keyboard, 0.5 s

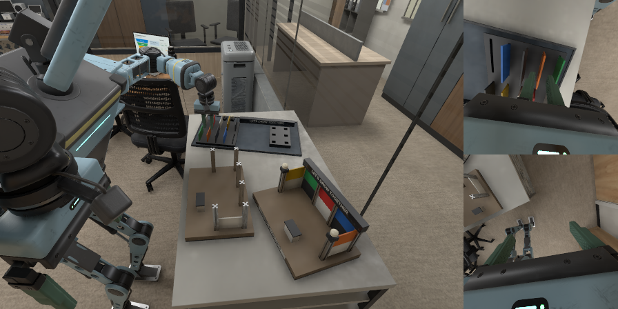R -186 305 164, 0 100 1, -9 1 -100, 110. L -107 615 964, -1 100 -1, -99 0 14, 23. Base. Camera 699, 0 63 77, 100 -1 0

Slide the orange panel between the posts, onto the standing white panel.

L> f26 w1
